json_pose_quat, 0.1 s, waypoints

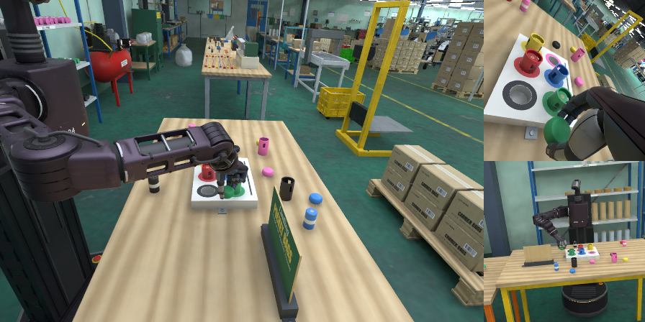R 570 -111 945, 0 0 -100, 34 94 0, 34, tips 13 15 104, 20 61 105, 5 60 105, -8 34 50, -18 33 45. Base. Camera 621 -672 1343, -3 88 -48, 100 7 7
{"arm": {"position": [0.570, -0.111, 0.945], "rotation": [0.000, 0.175, 0.985, -0.002], "gripper": 0.034, "thumb": [0.013, 0.015, 0.104], "index": [0.020, 0.061, 0.105], "middle": [0.005, 0.060, 0.105], "ring": [-0.008, 0.034, 0.050], "little": [-0.018, 0.033, 0.045]}, "base": [0.000, 0.000, 0.000]}

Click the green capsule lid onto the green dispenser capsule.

{"arm": {"position": [0.581, -0.044, 0.961], "rotation": [0.001, 0.169, 0.986, -0.001], "gripper": 0.019, "thumb": [0.014, 0.031, 0.101], "index": [0.019, 0.053, 0.104], "middle": [0.005, 0.052, 0.102], "ring": [-0.008, 0.034, 0.049], "little": [-0.018, 0.033, 0.044]}}
